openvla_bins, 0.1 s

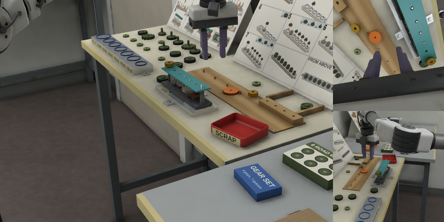R 118 -144 1209, 6 90 43, -98 13 -12, 34. Camera 508, -6 -90 -43

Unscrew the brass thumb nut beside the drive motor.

111 126 135 129 137 132 78
